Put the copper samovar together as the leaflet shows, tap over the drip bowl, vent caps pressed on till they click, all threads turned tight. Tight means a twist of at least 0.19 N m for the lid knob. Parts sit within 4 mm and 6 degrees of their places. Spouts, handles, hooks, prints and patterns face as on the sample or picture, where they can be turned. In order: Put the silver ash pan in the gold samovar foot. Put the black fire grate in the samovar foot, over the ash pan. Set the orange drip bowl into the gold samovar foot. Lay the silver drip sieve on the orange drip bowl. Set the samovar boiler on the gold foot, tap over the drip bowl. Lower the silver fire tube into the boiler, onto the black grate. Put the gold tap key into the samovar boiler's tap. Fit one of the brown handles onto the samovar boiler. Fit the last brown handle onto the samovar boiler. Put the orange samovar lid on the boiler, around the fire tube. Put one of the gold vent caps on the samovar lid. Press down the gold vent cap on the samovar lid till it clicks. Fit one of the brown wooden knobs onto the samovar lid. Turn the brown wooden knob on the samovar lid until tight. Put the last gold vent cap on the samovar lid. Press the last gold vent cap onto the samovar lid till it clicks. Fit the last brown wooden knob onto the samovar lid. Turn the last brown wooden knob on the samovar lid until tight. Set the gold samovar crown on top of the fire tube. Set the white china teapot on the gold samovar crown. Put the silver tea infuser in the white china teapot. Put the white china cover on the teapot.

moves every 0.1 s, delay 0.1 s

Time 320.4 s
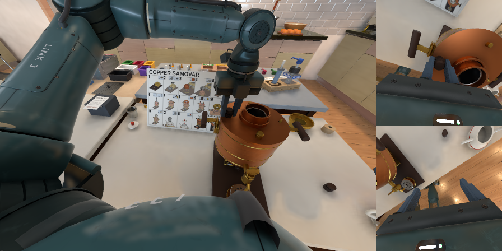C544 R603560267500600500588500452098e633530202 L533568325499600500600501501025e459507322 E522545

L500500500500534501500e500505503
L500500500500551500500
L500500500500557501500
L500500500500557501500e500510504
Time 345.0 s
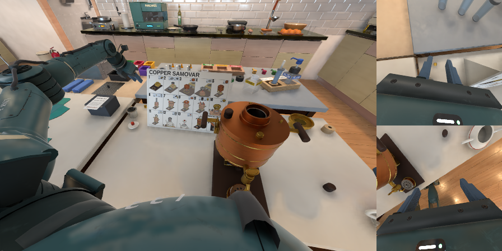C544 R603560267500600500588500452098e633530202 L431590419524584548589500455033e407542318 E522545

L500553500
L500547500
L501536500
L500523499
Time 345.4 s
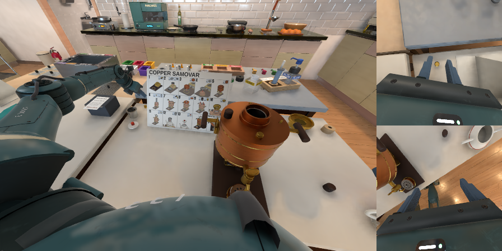C544 R603560267500600500588500452098e633530202 L431609418524584548589500455033e409549318 E522545

hold
hold
hold
L500500500
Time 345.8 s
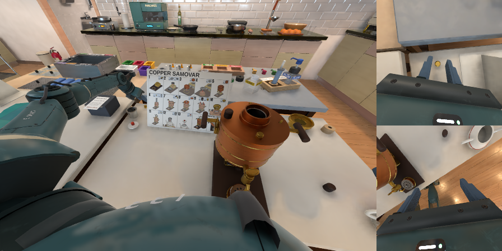C544 R603560267500600500588500452098e633530202 L431615418524584548589500455033e411552319 E522545

L501503501
L502507501
L502513501
L500519501
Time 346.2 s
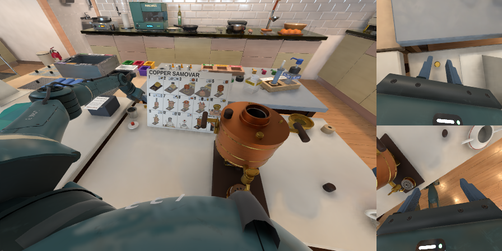C544 R603560267500600500588500452098e633530202 L432617419524584548589500455033e411553319 E522545

L500521500
L500518500
L500513500
L500509500
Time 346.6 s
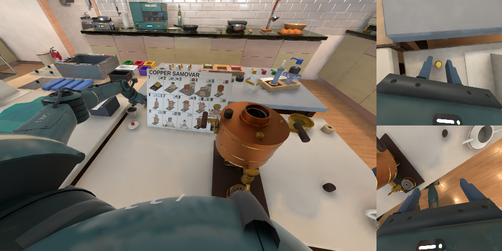C544 R603560267500600500588500452098e633530202 L432625419524584548589500455033e415557320 E522545

L500506500
hold
hold
L500499500500500500475
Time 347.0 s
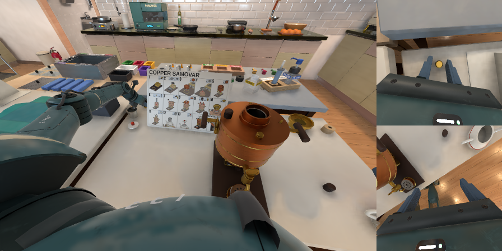C544 R603560267500600500588500452098e633530202 L432627419524584548589500455033e416559320 E522545

hold
L500500500
hold
hold
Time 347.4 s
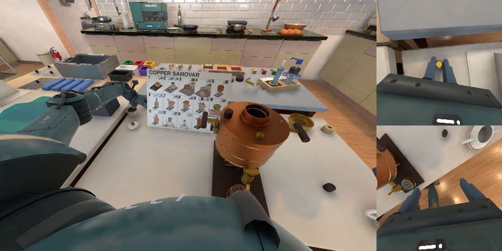C544 R603560267500600500588500452098e633530202 L432627419524584548589500455017e416558320 E522545

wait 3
L500490500
L500478500e490484499
L499464500
L500456500
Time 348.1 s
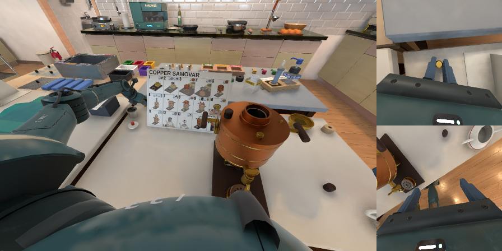C544 R603560267500600500588500452098e633530202 L432623419524584548589500455017e414555320 E522545

L500450500
L500447500
L500444500
L500444500
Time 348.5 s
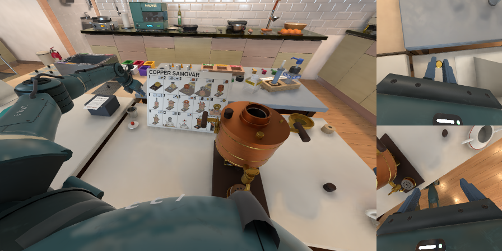C544 R603560267500600500588500452098e633530202 L432602419524584548589500455017e409546318 E522545

L500444500e500476500
L500445500
L500444501
L501446500
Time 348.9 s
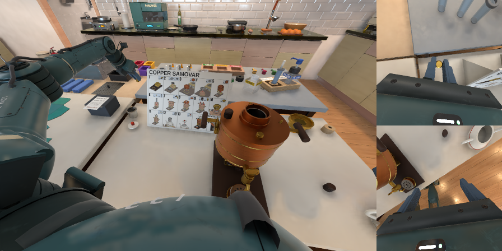C544 R603560267500600500588500452098e633530202 L432578419524584548589500455017e408536318 E522545

L507449497
L514455492
L528469484500502500500e495486494
L540484476500503500500e488492491
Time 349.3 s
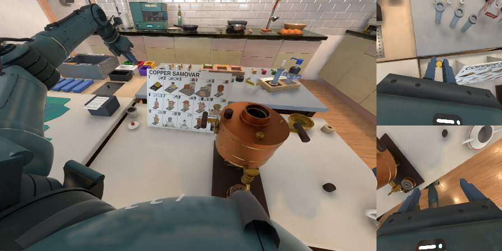C544 R603560267500600500588500452098e633530202 L435556418524584548589500455017e411528319 E522545

L546494472500503500500e487497490
L548497471500503500500
L549498471499503500500
L548499471499503500500
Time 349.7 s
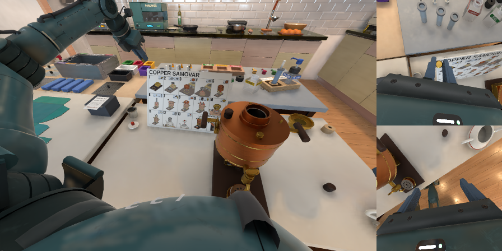C544 R603560267500600500588500452098e633530202 L456551405526584547587501451017e406526315 E522545

L549500471500503499500
L549501471500503499500e506495503
L548501471499503500500e509494504
L548501471499503500500e513493506
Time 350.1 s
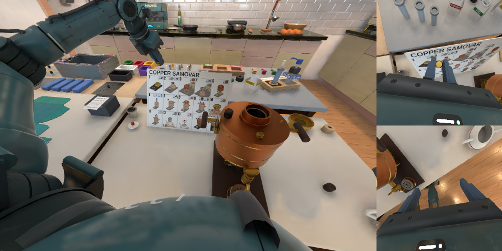C544 R603560267500600500588500452098e633530202 L476551392528584546585501447017e409524317 E522545

L548501471500503500500e515493507
L548501471500503500500e518493508
L548502471500503499500e521493509
L548503471500503499500e524494510
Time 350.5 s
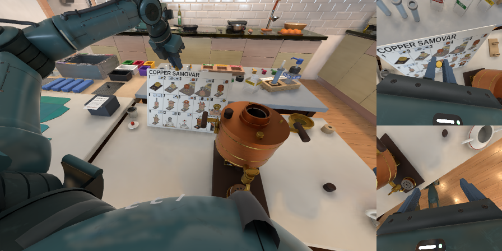C544 R603560267500600500588500452098e633530202 L496552380529584545583501444017e417521320 E522545

L548503471500503500500e527492510
L548504470499503500500e530491509
L548505471500503500500e533491508
L548505471500503500500
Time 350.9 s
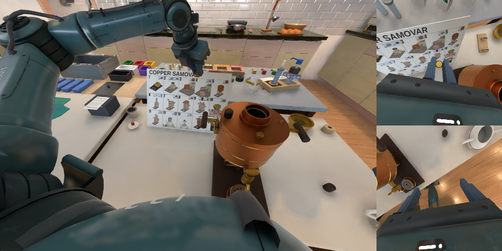C544 R603560267500600500588500452098e633530202 L517554367531585543580500441017e429518324 E522545

L548505471500503500500
L548506471500503500500
L547506472500503499500e540494502
L546507472500503499500
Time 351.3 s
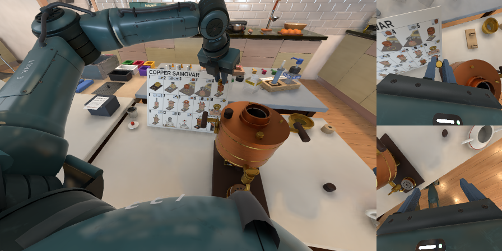C544 R603560267500600500588500452098e633530202 L537556355533585542578501437017e446515326 E522545

L545509473500503500500
L540511476500502500500
L530512482500502500500
L518511488
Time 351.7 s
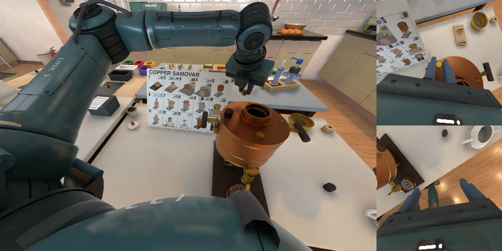C544 R603560267500600500588500452098e633530202 L555560344534585541576501435017e462516325 E522545

L508507495500501499500
hold
L500501500
hold
